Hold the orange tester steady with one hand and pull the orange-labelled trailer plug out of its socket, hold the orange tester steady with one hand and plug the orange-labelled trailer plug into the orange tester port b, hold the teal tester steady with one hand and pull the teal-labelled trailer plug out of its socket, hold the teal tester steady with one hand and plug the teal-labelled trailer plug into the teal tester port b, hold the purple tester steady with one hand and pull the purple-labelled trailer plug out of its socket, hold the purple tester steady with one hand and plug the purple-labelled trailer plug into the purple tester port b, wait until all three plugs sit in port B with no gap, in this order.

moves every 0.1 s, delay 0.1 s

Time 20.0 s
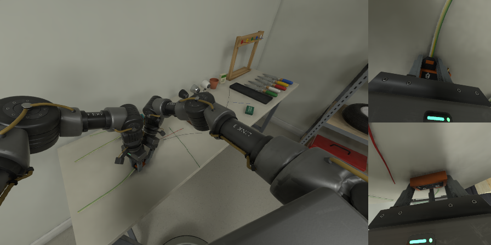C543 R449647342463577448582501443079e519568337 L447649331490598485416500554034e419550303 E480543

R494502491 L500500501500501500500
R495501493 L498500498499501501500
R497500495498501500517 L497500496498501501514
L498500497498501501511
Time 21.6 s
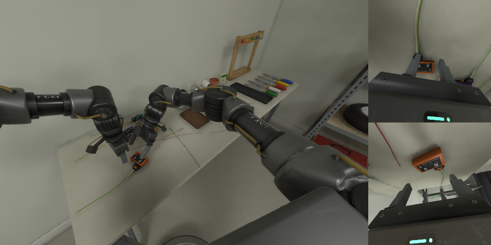C543 R446629343449576458564500423096e536565345 L430628333498600497436501577045e399532293 E480543

R488486505500512501500 L463495512506513495500
R489492505499509500500 L472497509504509496500
R491496503499505500500 L482498506503506497500
L492500503
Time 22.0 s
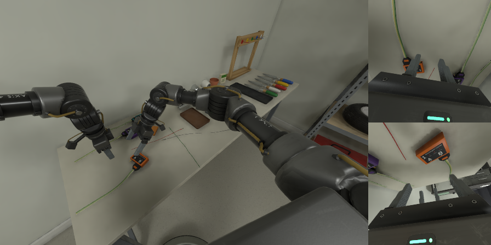C543 R442626345445575463555500417096e537565345 L420627337503600502445500583045e390531288 E480543

R499500500500501501500
hold
hold
hold
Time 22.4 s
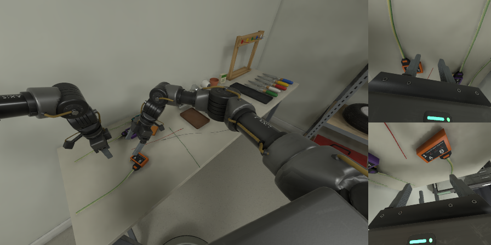C543 R442626345444575464555500416096e537565345 L419627337503600502445500584045e389531287 E480543

B501500497
B504500487
L500500500 B509500473
R502501502 L502500502500501500500 B514499458
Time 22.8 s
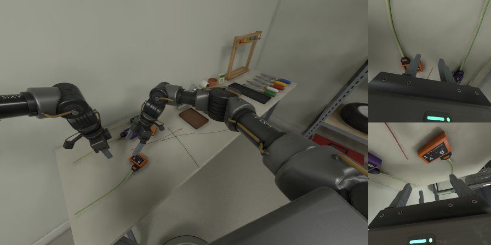C543 R442626345444575464555500416096e536565345 L420627337503600502445500584045e389531286 E480543

B518499445
R503501503 B521499435
B524498428
B526498421
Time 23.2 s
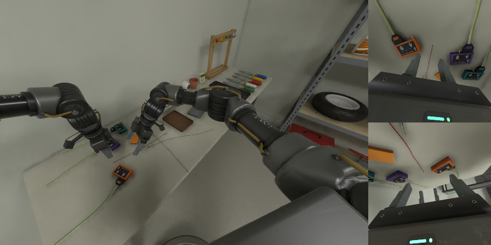C543 R443626345444575464555500416096e538565345 L420627337503600502446500584045e390531287 E480543

R501500500500501500500 L501500500 B527498420
L501500501 B527498421
B525498425
B523498431
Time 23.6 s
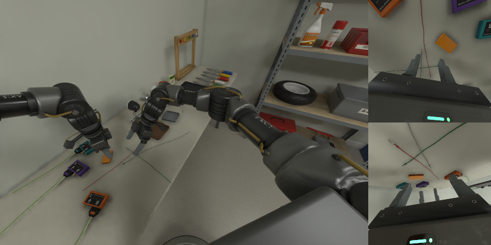C543 R443626345444575464554500416096e536566344 L420627337503600502446500584045e389531283 E480543

B519499443
R499498498 B516499453
L499500498 B511499467
R498499498 B506499482
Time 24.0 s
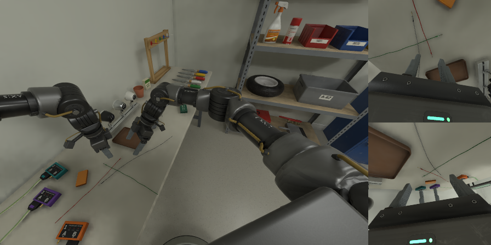C543 R442626345444575464554500416096e537565344 L420627337503600502446500584045e389531286 E480543

hold
R498499497501499500500 L498499497 B501499504
L498499498 B503500507
B504500510
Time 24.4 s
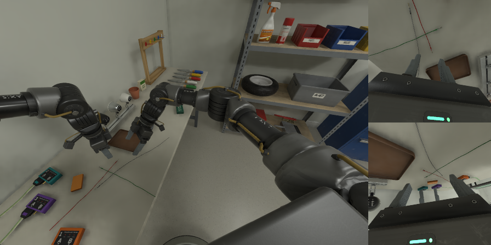C543 R442626345444575464555501416096e537565345 L419627337503600502446499584045e389531288 E480543

B505500512
B507500514
B508500516
B508500517
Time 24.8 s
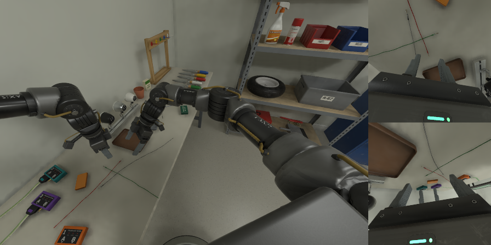C543 R442626345444575464555501416096e538565344 L419627337503600502446500584045e390531287 E480543

B508500518
B508500519
B508500519
R500500500 B508500518
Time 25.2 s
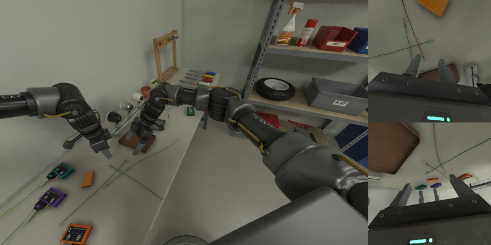C543 R442626345444575464555501416096e538565344 L419627337503600502446500584045e390531287 E480543

B507500517
B506500515
B505500513
B504500510
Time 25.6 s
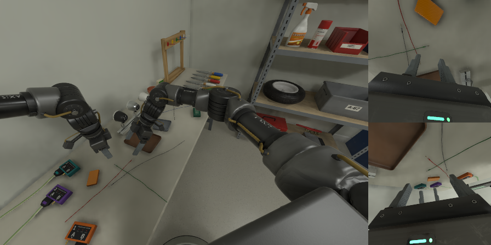C543 R442626345444575464555500416096e537565345 L419627337503600502446500584045e389531287 E480543

B502500507
hold
hold
B500500500
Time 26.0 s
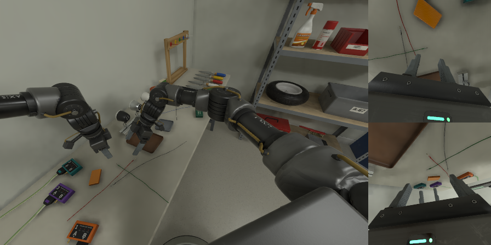C543 R442626345444575464555501416096e537565345 L419627337503600502446500584045e389531287 E480543

hold
hold
hold
hold
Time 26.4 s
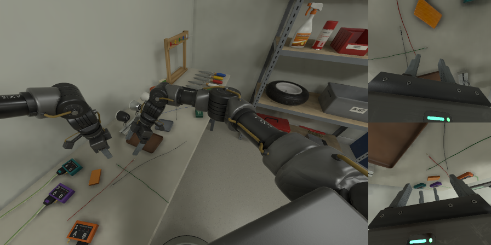C543 R442626345444575464555501416096e537565345 L419627337503600502446500584045e389531287 E480543

hold
hold
hold
hold
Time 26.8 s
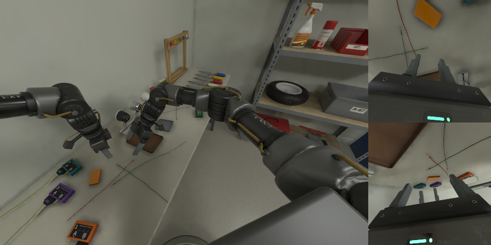C543 R442626345444575464555501416096e537565345 L419627337503600502446500584045e389531287 E480543

hold
hold
hold
hold
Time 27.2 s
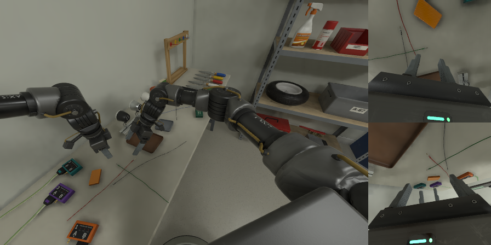C543 R442626345444575464555501416096e537565345 L419627337503600502446500584045e389531287 E480543

hold
hold
hold
B500500498
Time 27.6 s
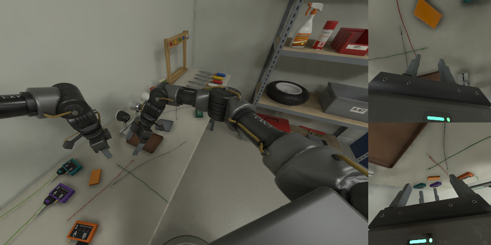C543 R442626345444575464555501416096e537565345 L419627337503600502446500584045e389531287 E480543

B500500496
B500500495
hold
hold
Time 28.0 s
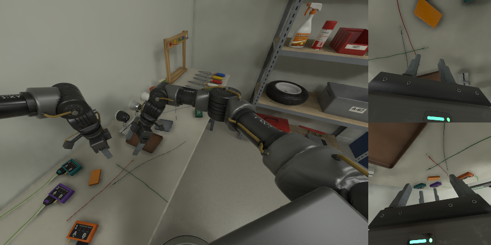C543 R442626345444575464555501416096e537565345 L419627337503600502446500584045e389531287 E480543

hold
B500500500
hold
hold
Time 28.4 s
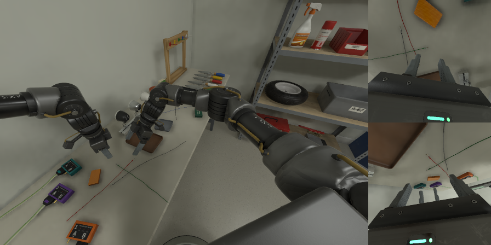C543 R442626345444575464555501416096e537565345 L419627337503600502446500584045e389531287 E480543

hold
hold
hold
hold
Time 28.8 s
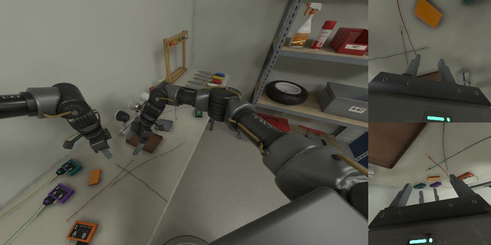C543 R442626345444575464555501416096e537565345 L419627337503600502446500584045e389531287 E480543

hold
hold
hold
hold
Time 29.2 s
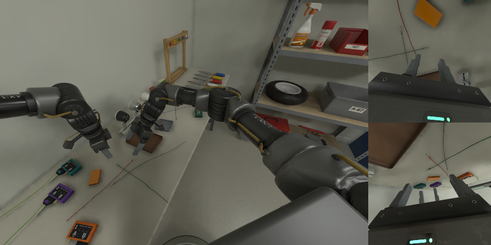C543 R442626345444575464555501416096e537565345 L419627337503600502446500584045e389531287 E480543

hold
hold
hold
hold
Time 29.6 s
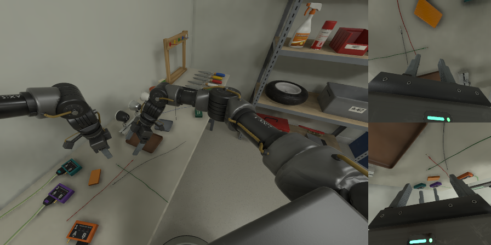C543 R442626345444575464555501416096e537565345 L419627337503600502446500584045e389531287 E480543

E503502
E520512
E551529
E586548
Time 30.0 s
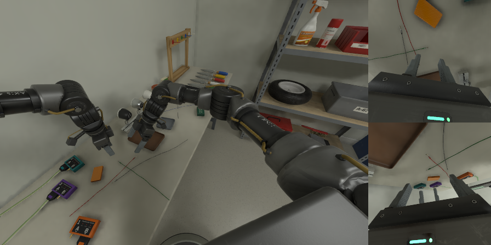C545 R450625349442575468549501413096e545564343 L427626343503600502451500587045e394530295 E484546

E615564
E628572
E624570
E602558
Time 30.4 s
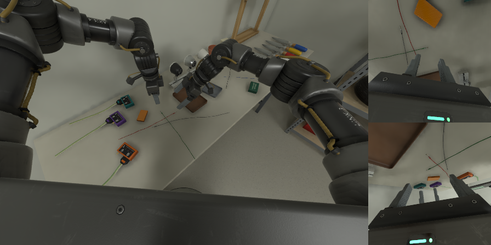C561 R513620366434575499503501400096e594559315 L489621371504600500498500600045e438525344 E512561

E566537
hold
hold
hold
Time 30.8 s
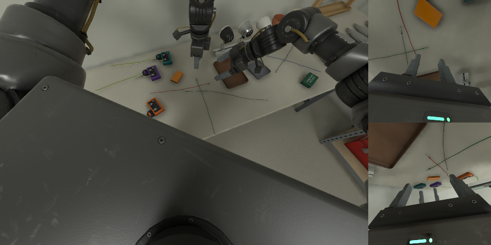C568 R542618363435575514480501402096e610557296 L521619373504600500521500598045e464523359 E525569

hold
hold
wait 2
B493500499
B481500497
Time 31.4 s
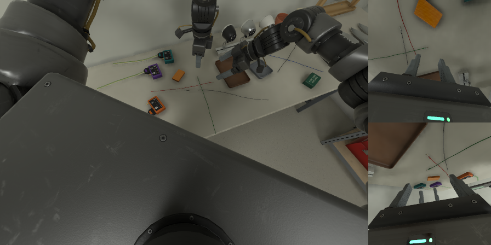C569 R543618362435575514480500402096e610557296 L521620373504600499521500598045e464523359 E525569

B465500497
B453500496
B443500493
B437500491
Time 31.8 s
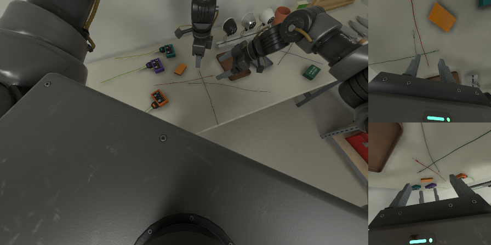C569 R542618362435575514480500402096e610557293 L521620372504600499521500598045e464523357 E525569

B437501490
B440501491
B447500493
B457500496
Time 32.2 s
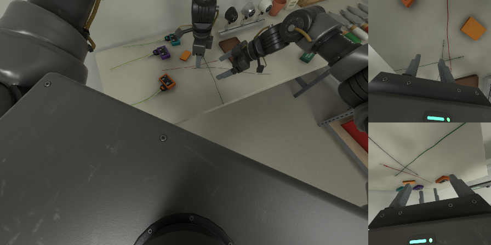C568 R543618363435575514480501402096e611557298 L521619373504600500521500598045e465523361 E525569

B470500495
B485500496
B501500492
B515500479
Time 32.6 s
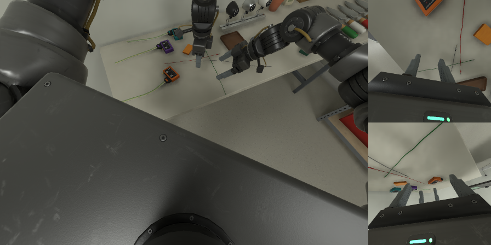C568 R543617363435575514480501402096e610557297 L521619374504600500521499598045e464523359 E525569

B529499461
R503501501 L503501501 B539498446
R504500500 L504500500 B547497435
R504501500 L504500500 B550497431
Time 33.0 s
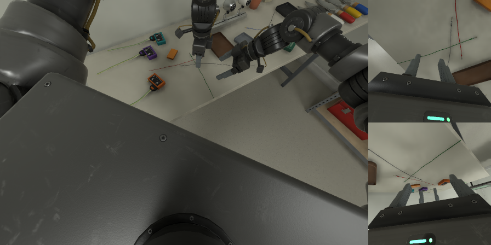C568 R543618363435575514480501402096e608557296 L522619373504600500521500598045e460523356 E525569

L502500500 B551497429
B548497434
B542498442
B531499458
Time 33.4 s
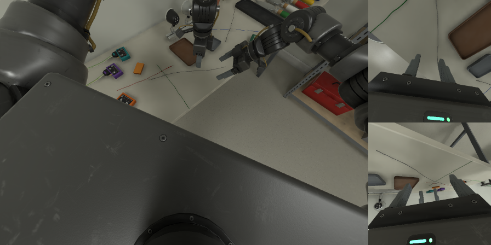C568 R543618363435575514480500402096e610557295 L522619373504600499521500598045e465523358 E525569

L498499498 B518499474
B507500491
R495497498 L495498498 B504500506
L496498499 B506500519
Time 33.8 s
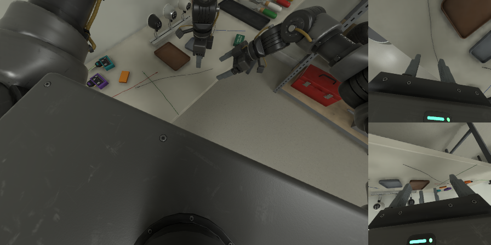C568 R543618363435575514480501402096e610557296 L521619373503600500521500598045e465523360 E525569

B511500529
B514500539
R500502502 L500501501 B518500548
L498500500 B522501557
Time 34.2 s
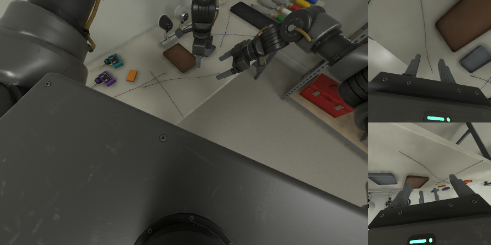C568 R542618363435575514480500402096e610557295 L521619373503600499521500598045e464523359 E525569

R497499499 B525501565
B527501572
L499501501 B529502576
B531502582
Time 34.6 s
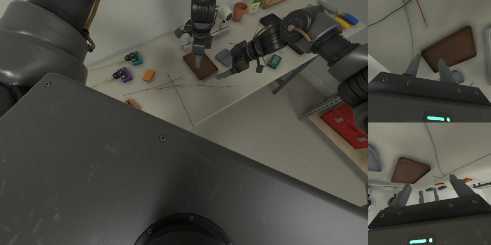C568 R542618363435575514480500402096e611557291 L520619373504600500521500598045e467523359 E525569

B532502584
R498500501 B532502584
B533503586
B532503585
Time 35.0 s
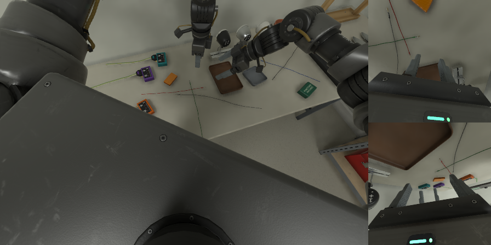C568 R542618363435575514480500402096e610557296 L521619373504600500521500598045e464523359 E525569

B532503582
B530502577
R500499499 B528502571
R501499498 B525502565
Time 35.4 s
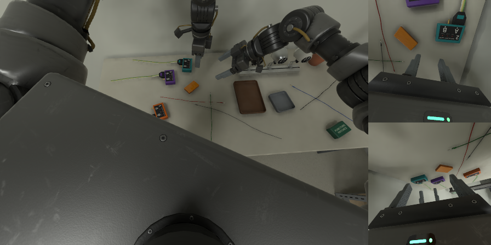C568 R542618363435575514480500402096e611557292 L521619373504600499521500598045e467523359 E525569

B522502558
L500499499 B519501548
B515501538
R502499499 L502499498 B511501529
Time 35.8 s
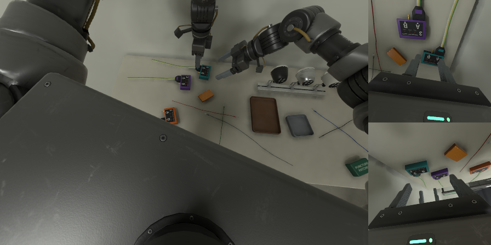C568 R542618363435575514480500402096e611557293 L521619373504600499521500598045e466523359 E525569

B507501520
hold
R501500499 L501499499
hold
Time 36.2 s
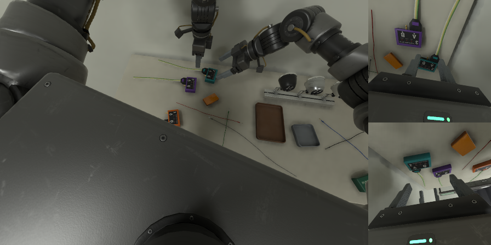C568 R543618363435575514480500402096e610557295 L521619373504600499521500598045e465523359 E525569

R501500499
hold
hold
hold
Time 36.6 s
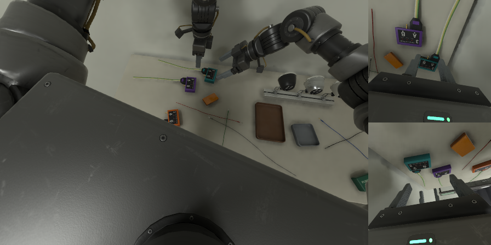C568 R543618363435575514480501402096e610557295 L521619373504600499521500598045e465523359 E525569

L500500500
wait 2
R501513510500503500500 L502512513500503500500 B500500500
R501526519500506500500 L505525524500506500500
R501534519499507500500 L505533525500506500500
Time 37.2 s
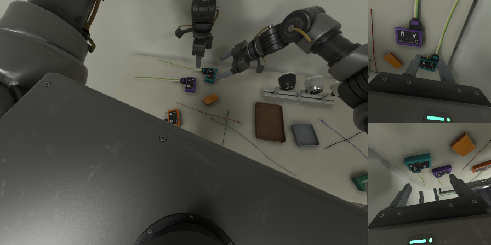C568 R543621365435575515477501403096e607560297 L522622376504600499523500597045e467527360 E525569

R501529513500506500500 L504530516500505500500
R501518505 L501520507500503500500
R500507501
hold
